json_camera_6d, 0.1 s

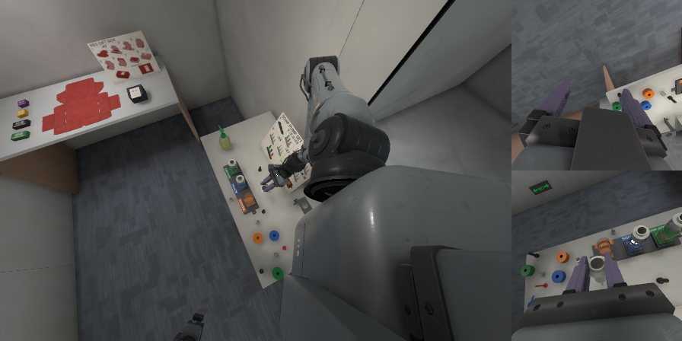R 48 81 866, -63 56 54, -35 -83 44, 29. L -193 548 586, 0 41 91, 18 -90 40, 94. Base. Head -80 66. Camera 1072, 0 -41 -91
{"right": {"position": [0.048, 0.081, 0.866], "rotation": [-0.690, -0.090, -0.718, -0.352, -0.825, 0.442], "gripper": 0.029}, "left": {"position": [-0.193, 0.548, 0.586], "rotation": [-0.984, -0.161, 0.071, 0.176, -0.900, 0.399], "gripper": 0.094}, "base": [0.000, 0.000, 0.000], "head": [-1.394, 1.153]}

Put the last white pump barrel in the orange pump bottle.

{"right": {"position": [0.016, 0.073, 0.860], "rotation": [-0.589, -0.058, -0.806, -0.476, -0.781, 0.404], "gripper": 0.025}, "left": {"position": [-0.194, 0.548, 0.586], "rotation": [-0.984, -0.161, 0.071, 0.176, -0.900, 0.400], "gripper": 0.094}, "base": [0.000, 0.000, 0.000], "head": [-1.392, 1.153]}
